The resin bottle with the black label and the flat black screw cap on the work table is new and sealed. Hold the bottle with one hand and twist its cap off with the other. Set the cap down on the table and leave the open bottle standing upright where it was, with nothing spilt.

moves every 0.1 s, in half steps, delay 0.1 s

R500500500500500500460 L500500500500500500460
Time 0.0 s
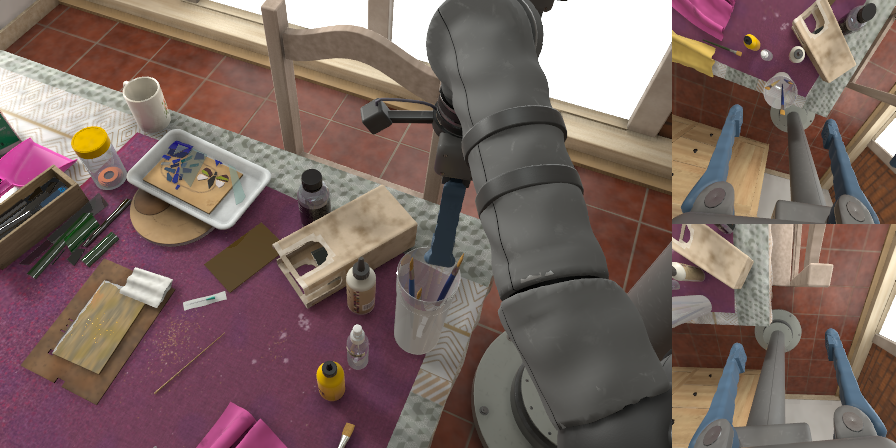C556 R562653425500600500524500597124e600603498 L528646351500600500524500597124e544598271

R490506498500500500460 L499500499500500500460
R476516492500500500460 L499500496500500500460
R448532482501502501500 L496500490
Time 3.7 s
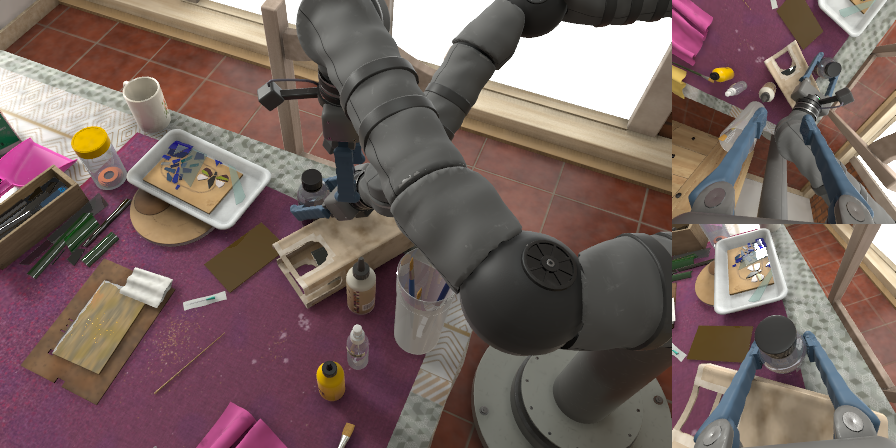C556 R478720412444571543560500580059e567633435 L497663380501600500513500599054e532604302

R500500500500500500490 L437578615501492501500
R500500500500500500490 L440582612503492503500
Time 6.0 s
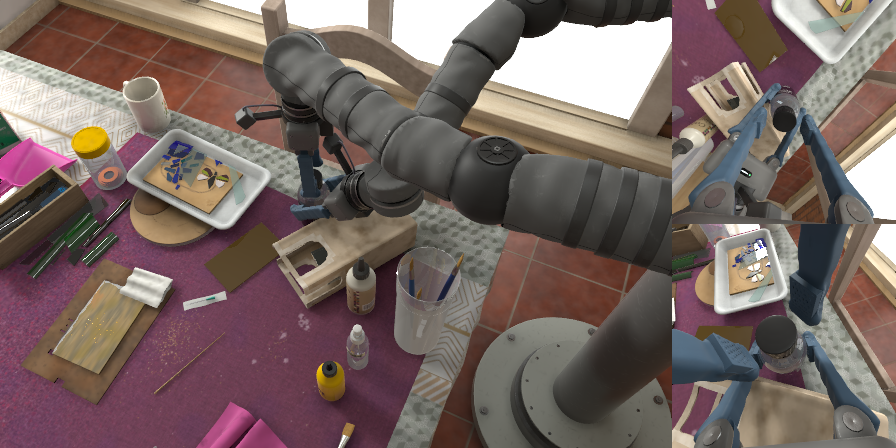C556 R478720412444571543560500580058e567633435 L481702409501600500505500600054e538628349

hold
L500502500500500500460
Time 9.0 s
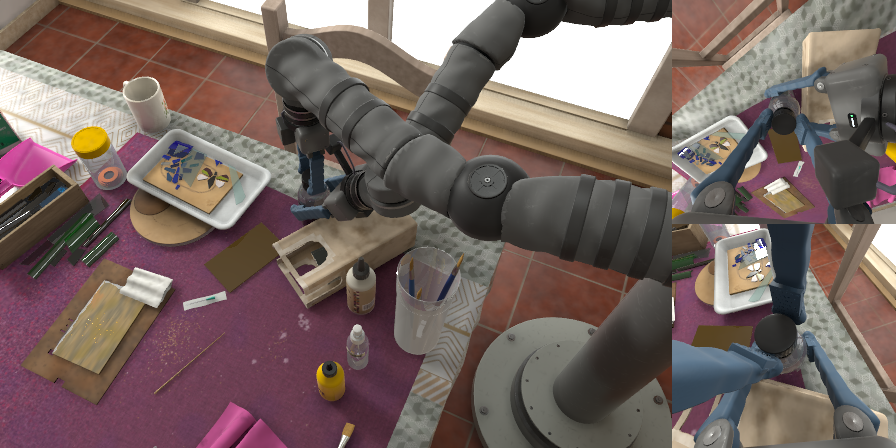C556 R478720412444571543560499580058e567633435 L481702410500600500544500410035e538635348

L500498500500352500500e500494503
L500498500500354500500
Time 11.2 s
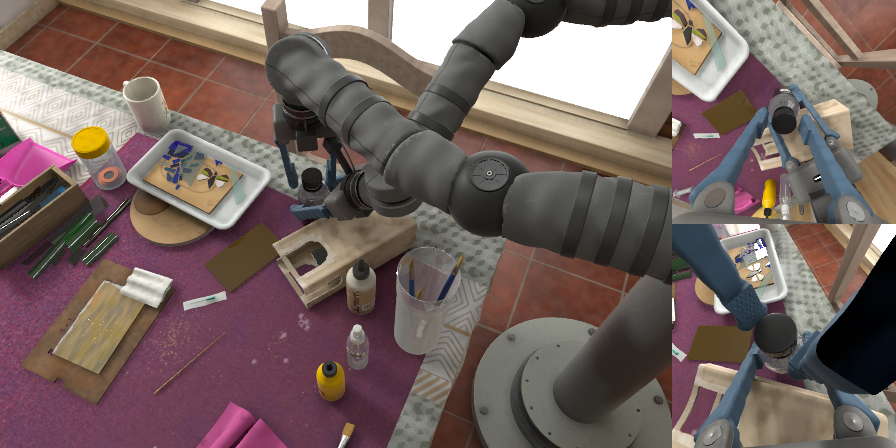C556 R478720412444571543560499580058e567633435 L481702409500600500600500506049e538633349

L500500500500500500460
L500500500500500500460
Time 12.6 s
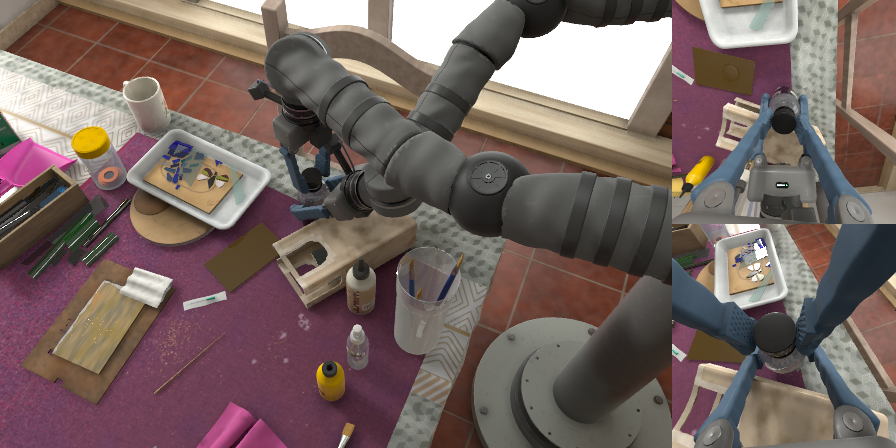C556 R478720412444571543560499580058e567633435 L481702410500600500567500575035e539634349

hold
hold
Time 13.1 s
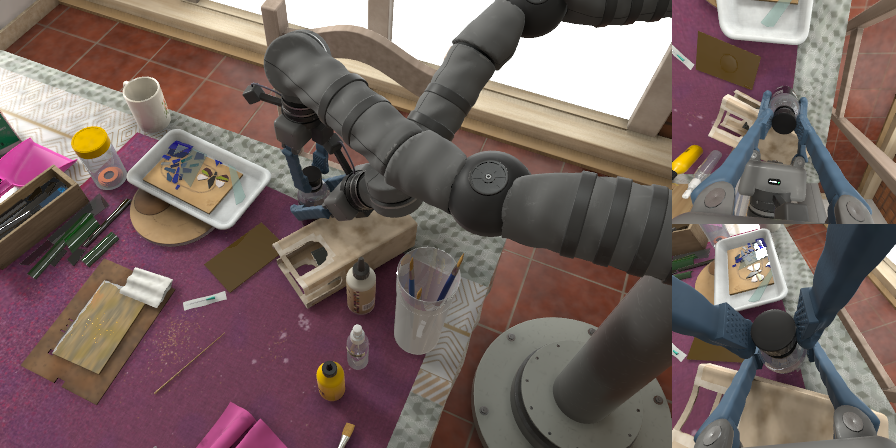C556 R478720412444571543560500580058e567633435 L481701409500600500559500581035e539634349

L497460494
L479446468
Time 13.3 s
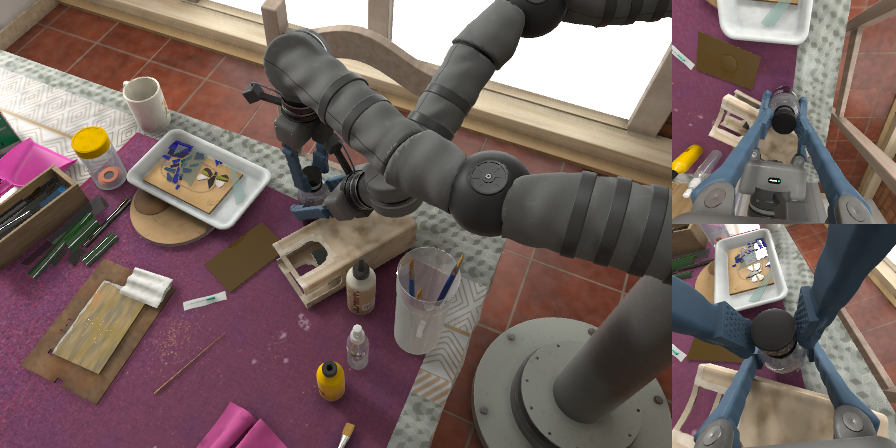C556 R478720412444571543560500580058e567633435 L481700410500600500559500581035e538634349

L458446433
L437466395501502499500
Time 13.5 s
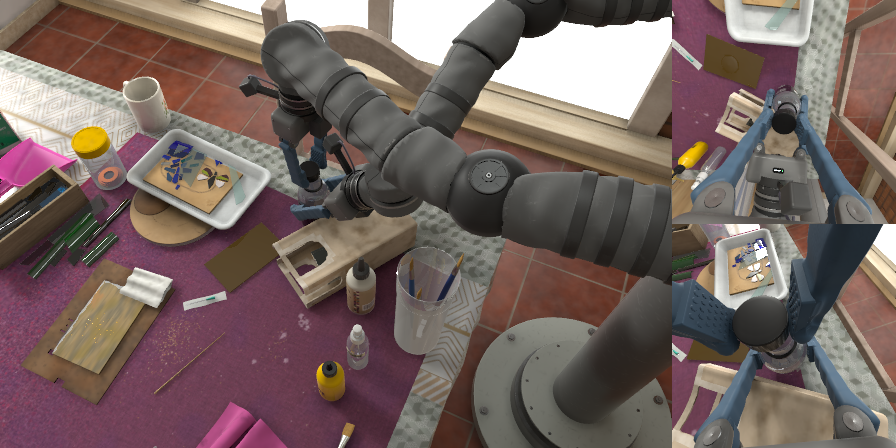C556 R478720412444571543560500580058e567633435 L479695407500600500559501581035e537632348

L431486371501504499500
L434504354
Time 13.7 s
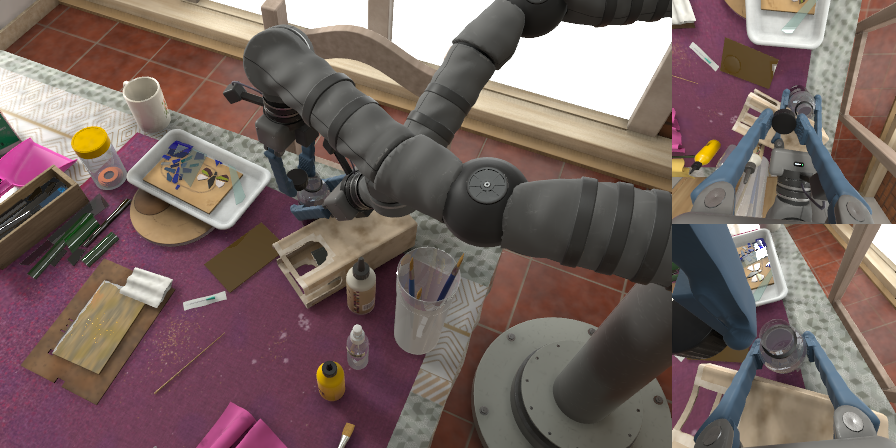C556 R478720412444571543560500580058e567633435 L474692399500600500560500580035e535629343

L443514343500506500500
L456520339500506500500
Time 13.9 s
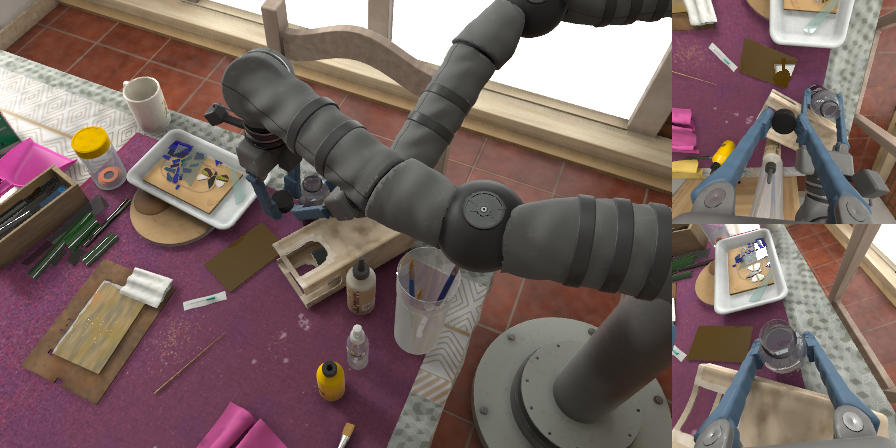C556 R478720412444571543560500580058e567633435 L469692387500600500561500580035e533629335

L465522337500506500500
L471522334500506500500
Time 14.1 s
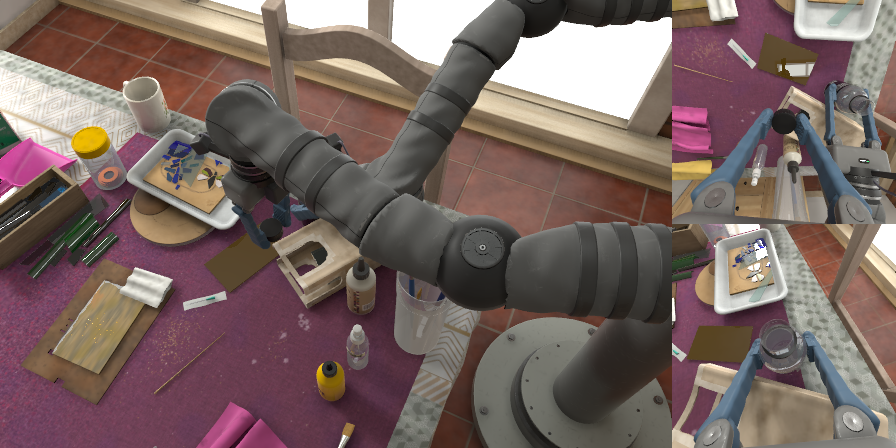C556 R478720412444571543560500580058e567633435 L465694374500600500562500578035e531630325

L473524335499506499500
L478536336499506499500
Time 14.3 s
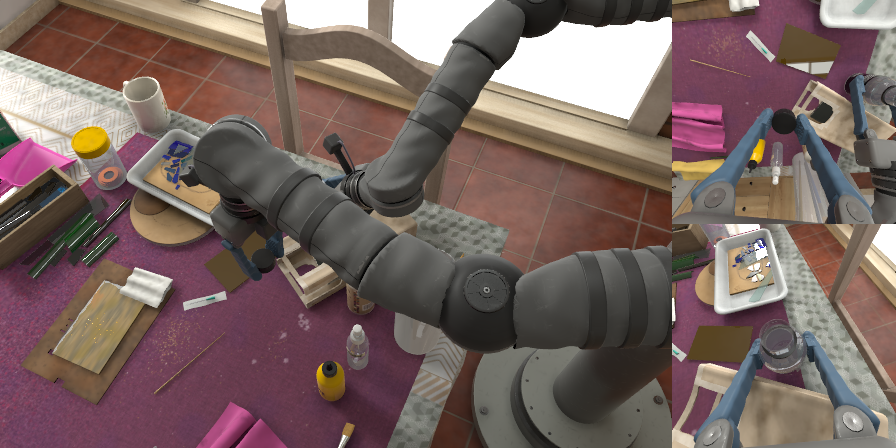C556 R478720412444571543560500580058e567633435 L463695364500600500563500578035e531632314

L480550345499506499500
L483582366500506500500
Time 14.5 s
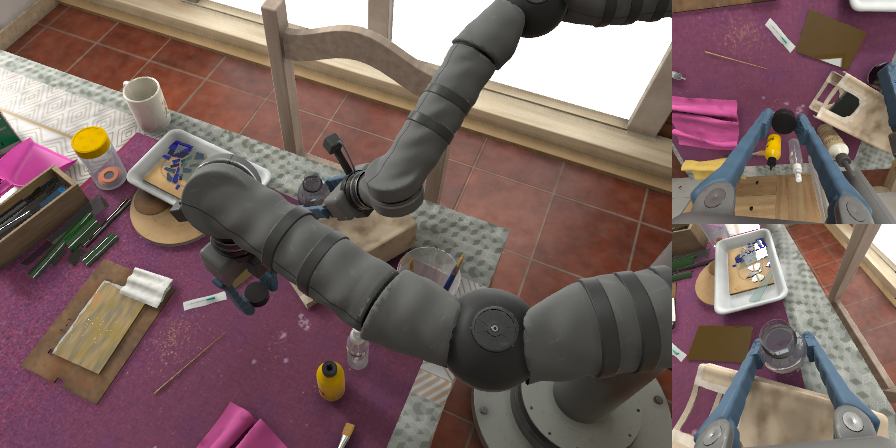C556 R478720412444571543560500580058e567633435 L461699347500600500565500576035e531633305

L485610392499506501500
L491626425
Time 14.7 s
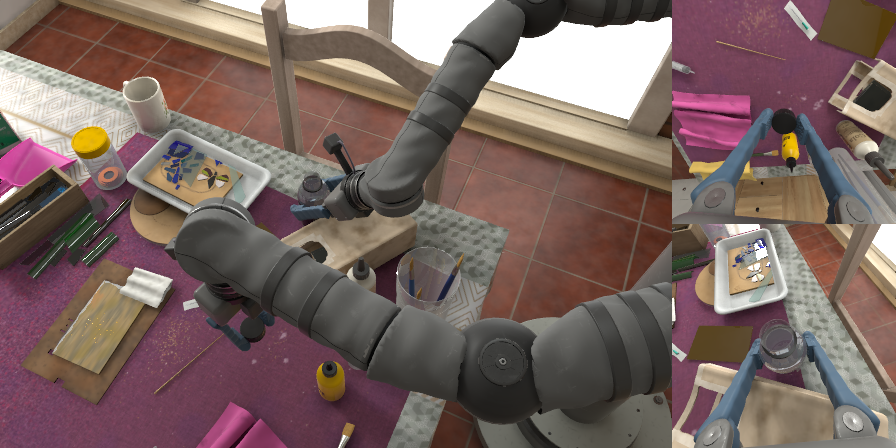C556 R478720412444571543560500580058e567633435 L460705336501600500566499575035e533635298

L494626452
L497612476
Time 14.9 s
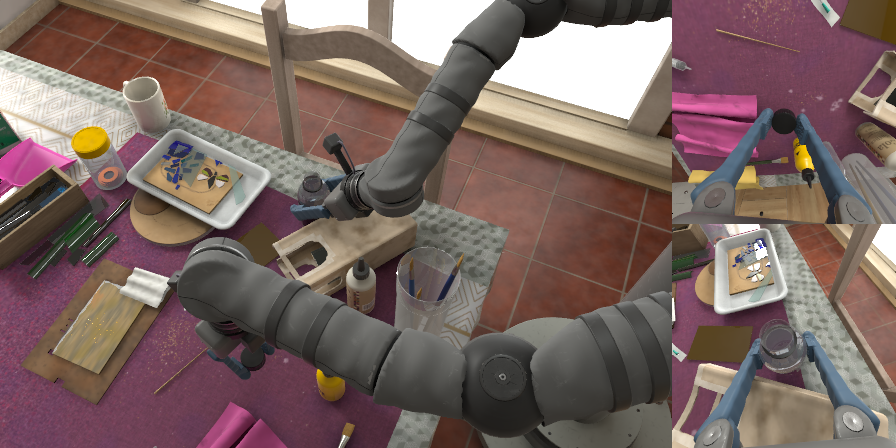C556 R478720412444571543560500580058e567633435 L459716330501600500567500574035e534640296

L499594490
L499570496
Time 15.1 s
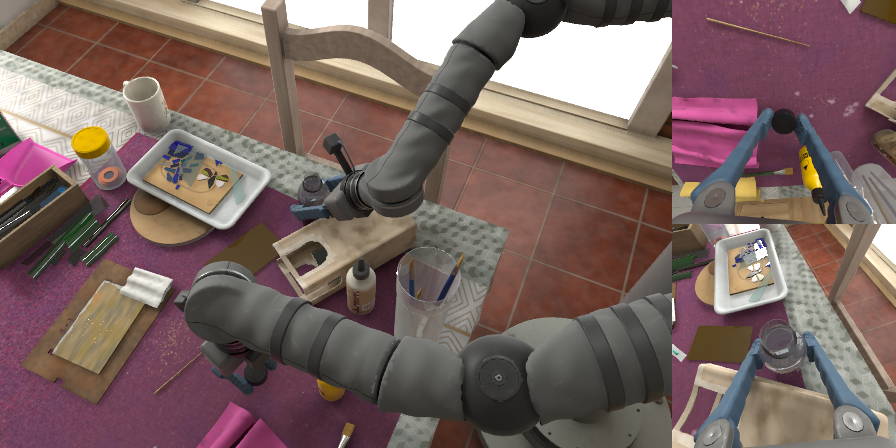C556 R478720412444571543560499580058e567633435 L459725328501600500567500574035e535645297

L500548497
L499528499
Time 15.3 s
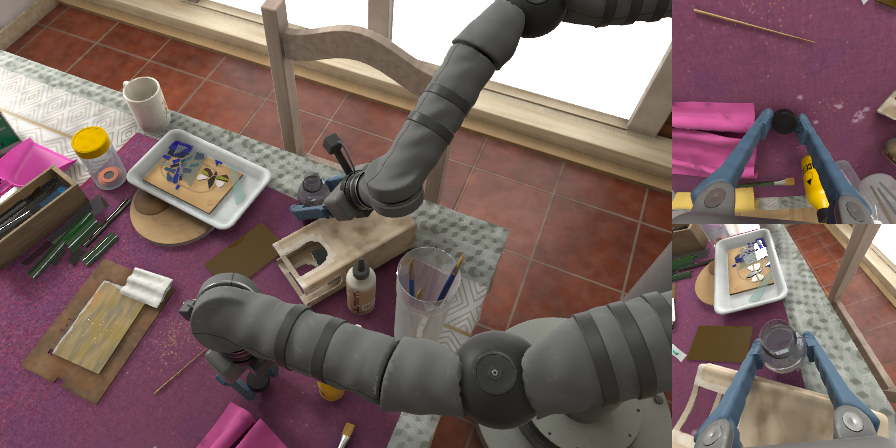C556 R478720412444571543560499580058e567633435 L459731328500600500567500574035e536648300

hold
hold
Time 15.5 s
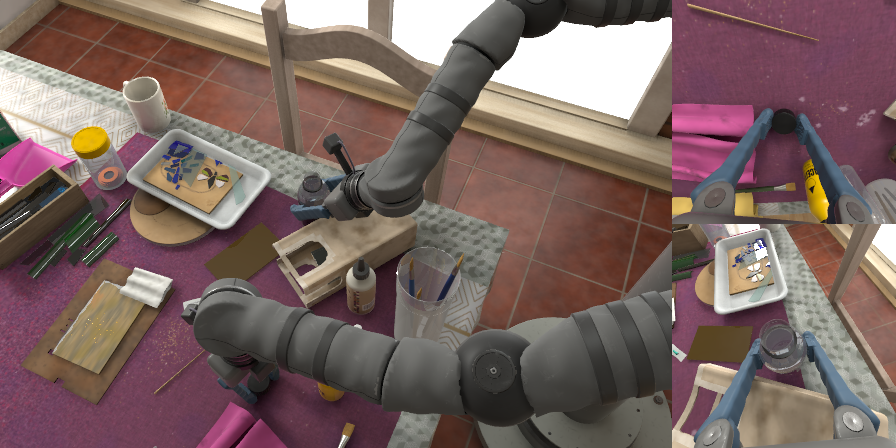C556 R478720412444571543560499580058e567633435 L459733327500600500567500574035e536649301

hold
hold
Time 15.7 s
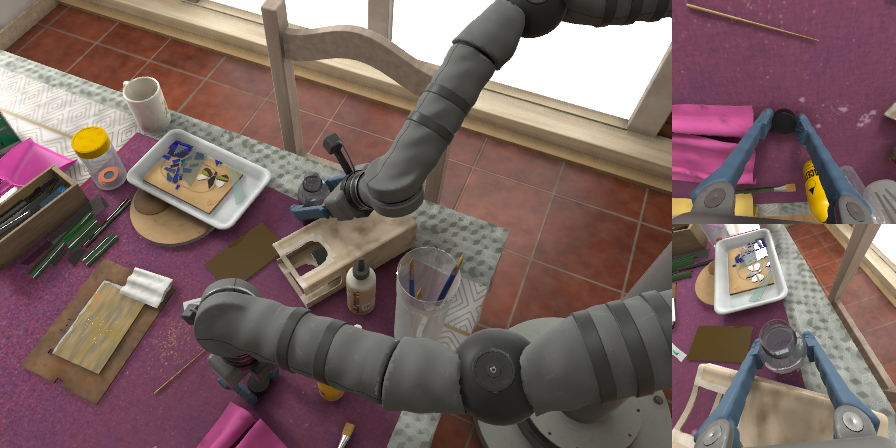C556 R478720412444571543560500580058e567633435 L459733327500600500567500574035e536649301

L500500500
hold
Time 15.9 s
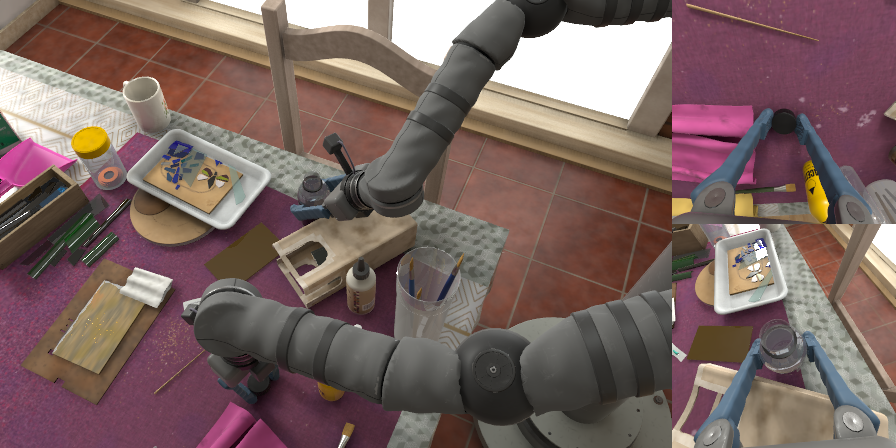C556 R478720412444571543560500580058e567633435 L459733327500600500567500574035e536649301

hold
hold
R500500500500500500523 L500500500500500500519
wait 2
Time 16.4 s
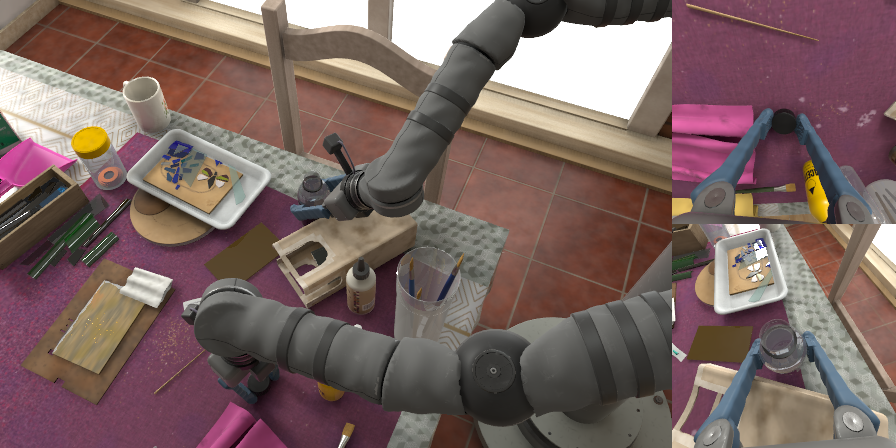C556 R478720412444571543560500580058e567633435 L459733327500600500567500574035e536649301

hold
hold
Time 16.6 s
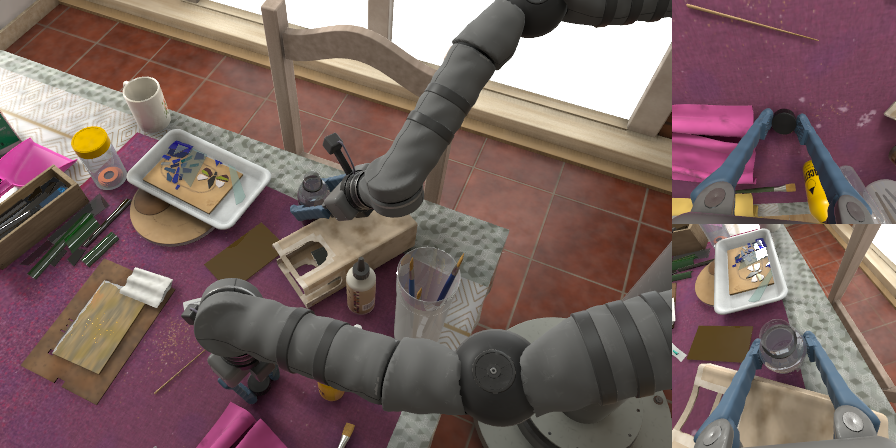C556 R478720412444571543560500580070e567633435 L459733327500600500567500574042e536649301

hold
R503494497 L500496500
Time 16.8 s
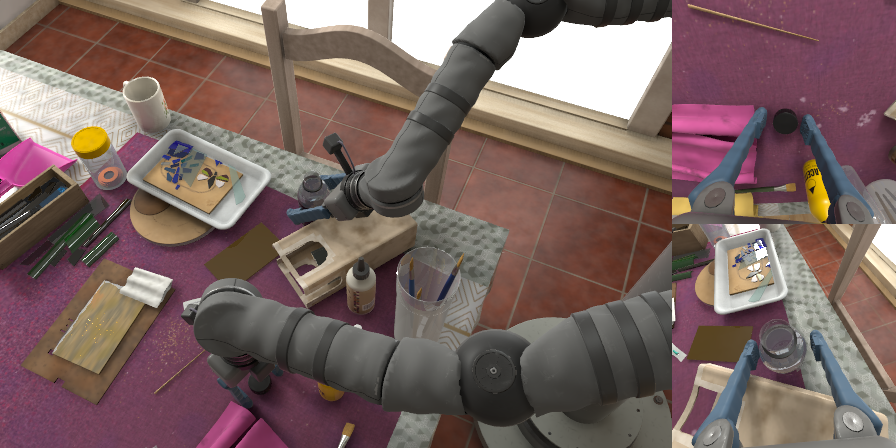C556 R478720412444571543560500580082e567633435 L459733327500600500567500574054e536649301

R510480491 L500482500
R526458484 L500456500
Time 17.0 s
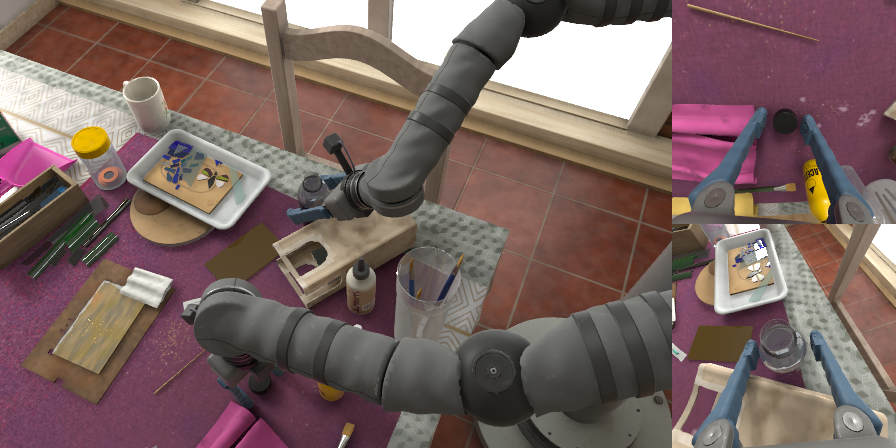C556 R478720412444571543560500580082e567633435 L459733327500600500567500574054e536649301

R548430478 L500422500
R570410485 L500400500
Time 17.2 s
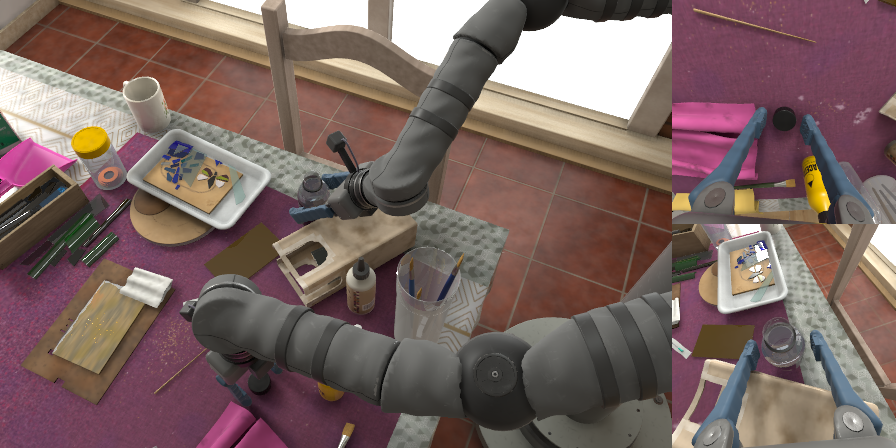C556 R481716410443571543560500580082e566630436 L459729327500600499567500574054e536648299

R592402506 L500394500
R605410526 L500406500501500499500
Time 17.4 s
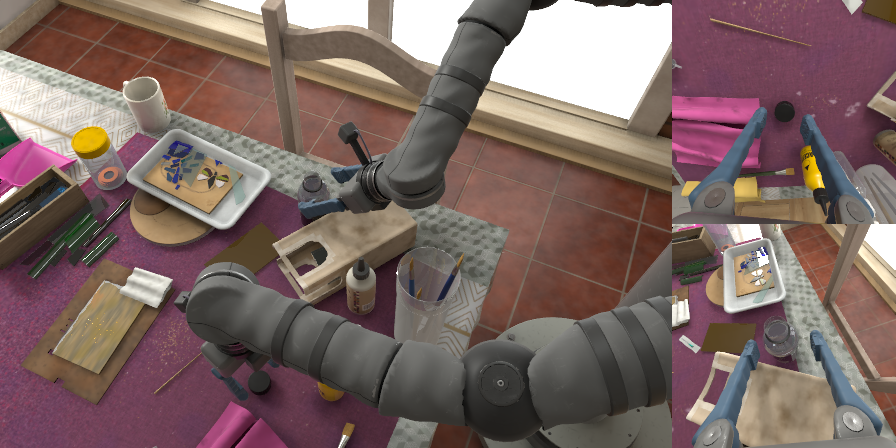C556 R486709408443570542560500580082e566623438 L459720327499600499567501574054e535645296

R604426543 L501428501
R590446545e522432569 L501450501
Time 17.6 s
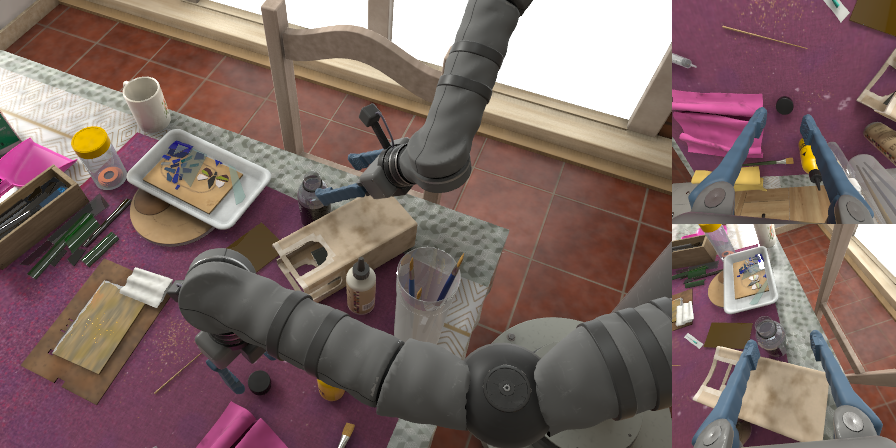C556 R495701411443570542559500580082e567614444 L459713327499600500567501574054e535641293

R569464540
R545478529 L500488500
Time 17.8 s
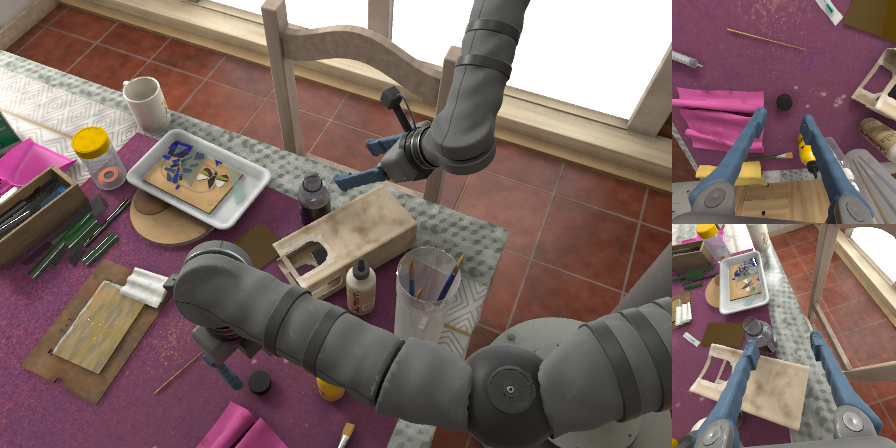C556 R502697414443570542559500580082e569607450 L459709327500600500567500574054e534638292

R525488518
hold
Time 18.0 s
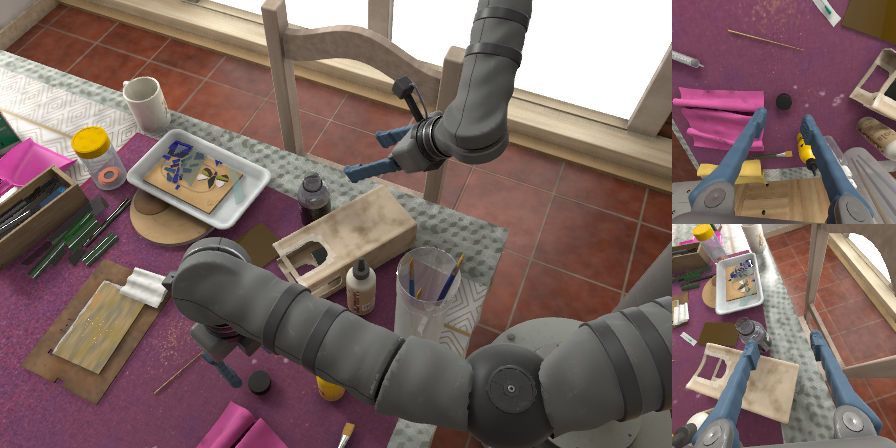C556 R506695417443571542560500580082e570604453 L459708328500600500567500574054e534637292

hold
hold
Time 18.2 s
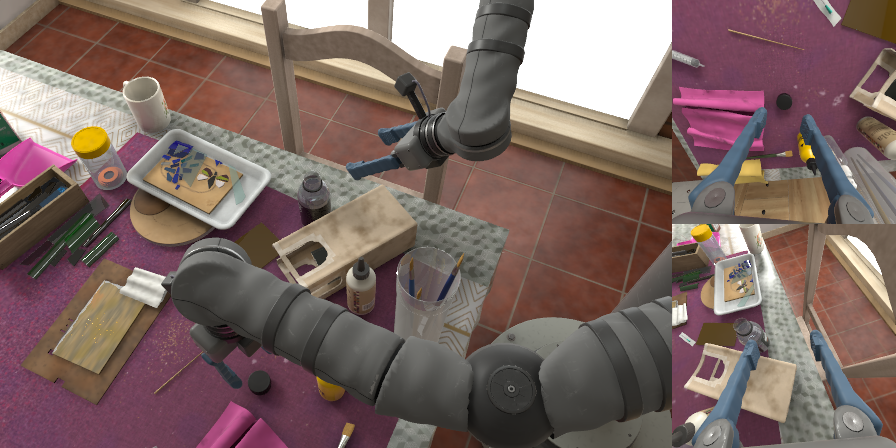C556 R506695417443571542560500580082e571604454 L459708327500600500567500574054e534637292

hold
hold
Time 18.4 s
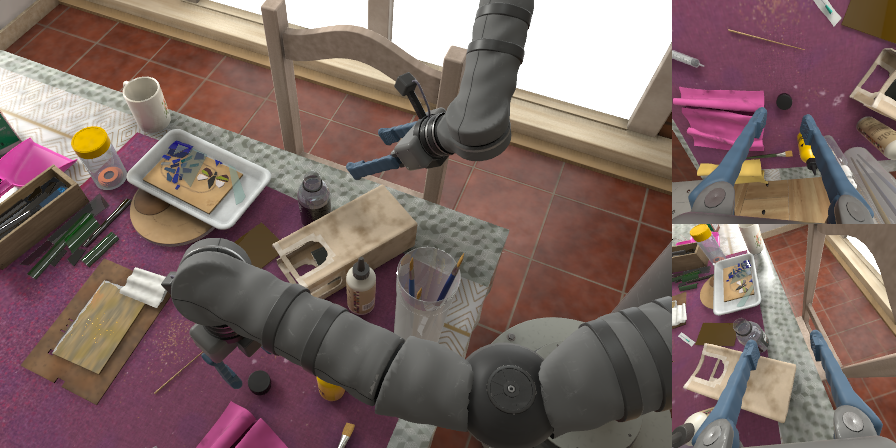C556 R506695417444571543560500580082e571604454 L459708327500600500567500574054e534637292

hold
hold
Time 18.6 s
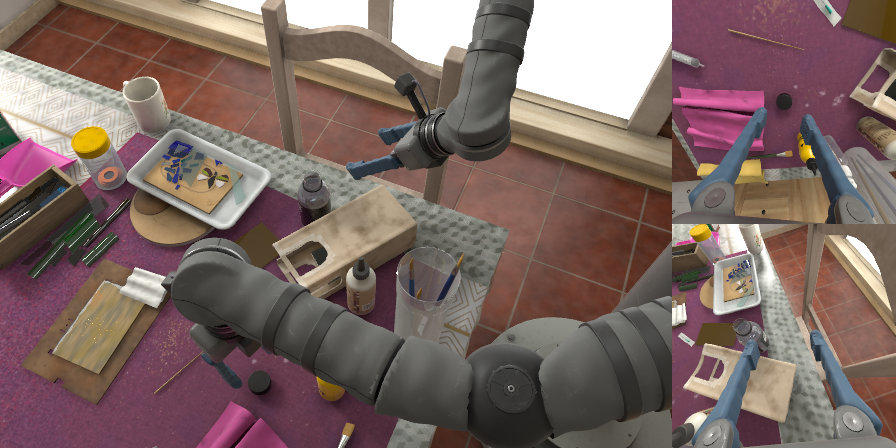C556 R506695417444571543560500580082e571604454 L459708327500600500567500574054e534637292

hold
hold
